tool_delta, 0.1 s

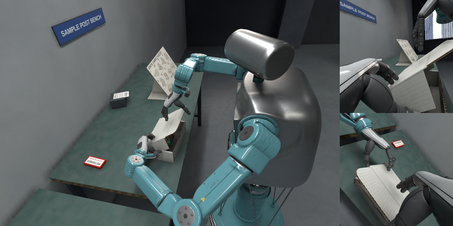R -23 591 739, 28 96 -4, -95 29 10, 96, tips 15 -12 123, 21 106 124, 4 106 125. L -141 694 654, 48 69 53, 42 35 -84, 68, tips 15 -6 124, 21 -89 125, 4 -88 125. Base. Camera 1604, -6 61 79, 99 10 0

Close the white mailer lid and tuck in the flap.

R511507526500499501500t500500500i500500500m500500500 L500501501499500499496t500499500i500501500m500507499 B500500500
